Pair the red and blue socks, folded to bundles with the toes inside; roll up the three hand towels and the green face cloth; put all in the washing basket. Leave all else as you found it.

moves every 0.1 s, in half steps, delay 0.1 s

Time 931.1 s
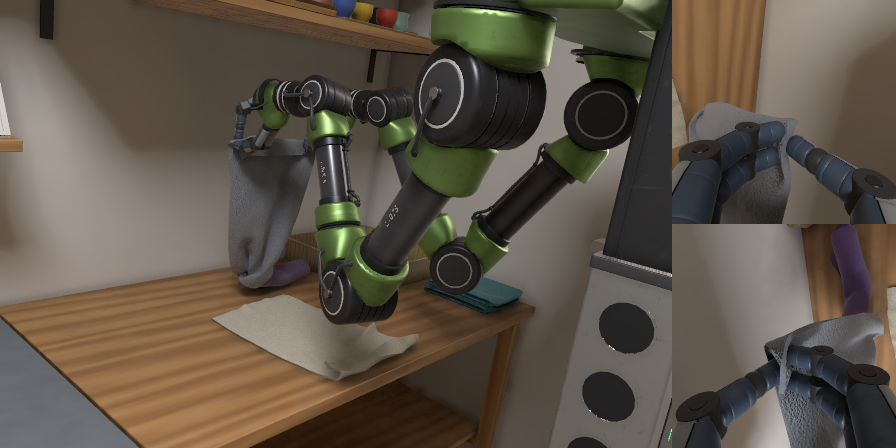C513 R490534592447569549544572446000t500493643i512509645m488507644e572579536 L456534555447570548445429543001t500510643i512492644m488490644e520579477

hold
hold
hold
R494510506498500499500 L492510505
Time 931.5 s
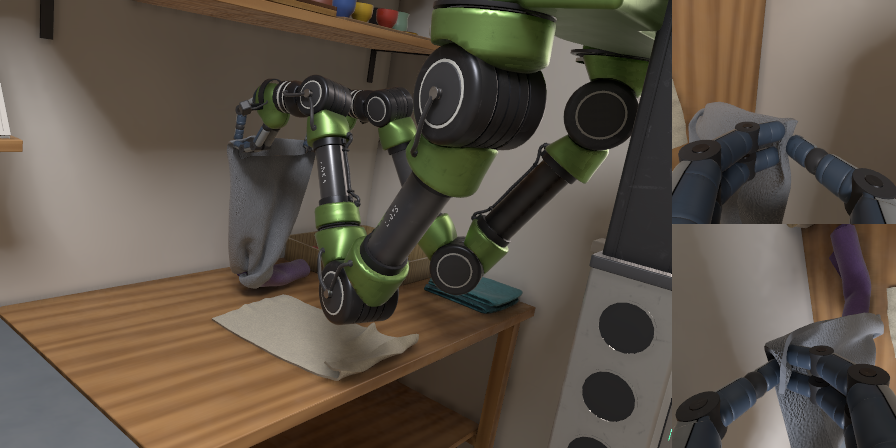C513 R490534592447569549544572446000t500493643i512509645m488507644e572579536 L456534555447570548445429543001t500510643i512492644m488490644e520579477

R484522514497500498500 L484522514498500499500
R478532519496500495500 L478532519497500498500
R480536520496500495500 L478536519497498498500
R485538516496500495500 L481540514496498495500
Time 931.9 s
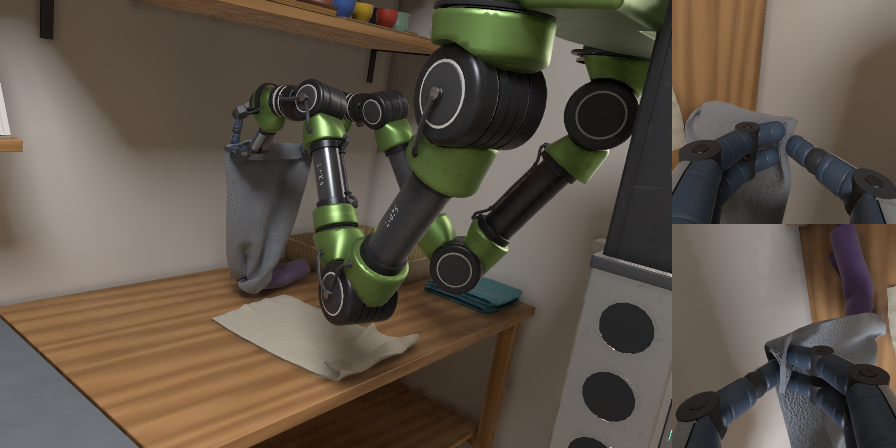C513 R488537593447570548545571445000t500493643i512509645m488507644e572579536 L454537556447570548444429543001t500510643i512492644m488490645e519579477

R490542512496500495500 L487542509496500495500
R495544504494500494500 L493544503494500494500
R500544500494500494500 L501544498494500494500
R508542491494500494500 L509542494494500494500
